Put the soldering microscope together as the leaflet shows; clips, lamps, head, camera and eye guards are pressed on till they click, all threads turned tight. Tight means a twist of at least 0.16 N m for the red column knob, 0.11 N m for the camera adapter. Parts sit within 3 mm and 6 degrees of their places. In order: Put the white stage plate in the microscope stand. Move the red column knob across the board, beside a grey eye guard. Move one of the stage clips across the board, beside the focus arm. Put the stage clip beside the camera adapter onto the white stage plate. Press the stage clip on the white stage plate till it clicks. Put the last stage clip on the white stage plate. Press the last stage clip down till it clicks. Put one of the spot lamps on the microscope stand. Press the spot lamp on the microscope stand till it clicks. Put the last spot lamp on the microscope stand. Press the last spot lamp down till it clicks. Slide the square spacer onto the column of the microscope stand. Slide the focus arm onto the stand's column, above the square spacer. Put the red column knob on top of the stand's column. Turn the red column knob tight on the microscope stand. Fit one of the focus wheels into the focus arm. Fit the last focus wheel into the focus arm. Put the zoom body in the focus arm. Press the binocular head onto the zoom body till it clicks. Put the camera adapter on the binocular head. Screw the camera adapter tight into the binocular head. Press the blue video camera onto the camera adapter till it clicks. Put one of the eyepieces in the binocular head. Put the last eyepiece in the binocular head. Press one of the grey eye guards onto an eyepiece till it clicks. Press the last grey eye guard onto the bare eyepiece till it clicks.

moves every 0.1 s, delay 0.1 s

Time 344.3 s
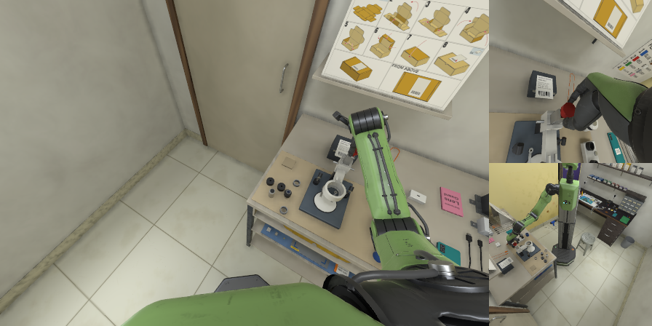C555 R599640363501600499585499553019t512523625i517570626m507544570r490541562e585616279

Rt492500500i509500500
Rt486505500i513495500
Rt485509499i514492499
Rt491509499i508492499
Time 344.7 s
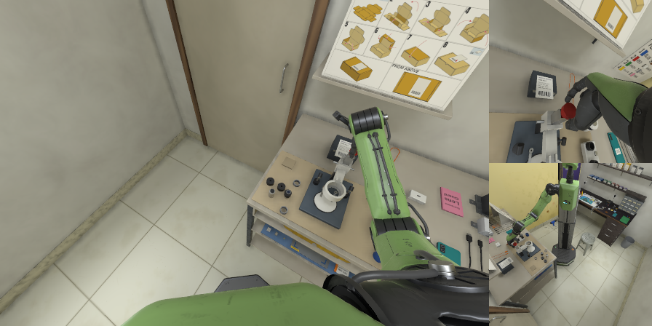C555 R599640363501600499585500553018t502524625i528570626m507544570r490541562e585616280

Rt500510500i501491499
Rt508512500i494489498
Rt510512499i492488497
Rt511508500i494492498
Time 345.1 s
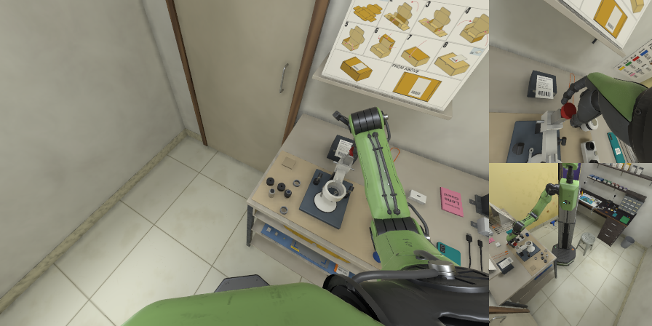C555 R599640363501600499585500553005t498533624i531561625m507544570r490541562e585616280

hold
hold
Rt510507499i495492497
Rt510507499
